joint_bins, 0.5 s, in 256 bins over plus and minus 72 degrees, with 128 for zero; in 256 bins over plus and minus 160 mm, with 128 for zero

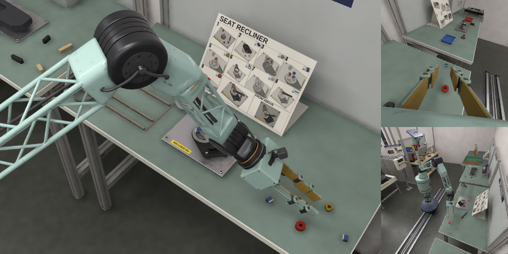R joints 56 59 95 -114 37 -31, 449 -951 1010, -13 -78 -61, -99 16 1, 42. Torso joints 294. Base. Camera -339 -709 2242, 63 10 -77, 16 -99 0

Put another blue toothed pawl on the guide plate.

134 139 109 134 125 117 61 128 128 128 128
